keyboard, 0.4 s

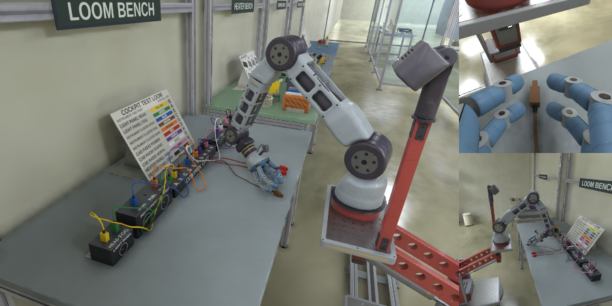R 199 636 1044, 60 57 -57, -69 0 -73, 24, tips 18 -20 147, 18 20 146, -18 20 147, -18 -20 147. Base. Camera 679, 2 44 90, 100 -4 0

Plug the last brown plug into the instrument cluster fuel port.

> d4 f13 s2 x13 thumb 0 8 0 index 0 -2 0 middle 0 -3 0 ring 0 3 0
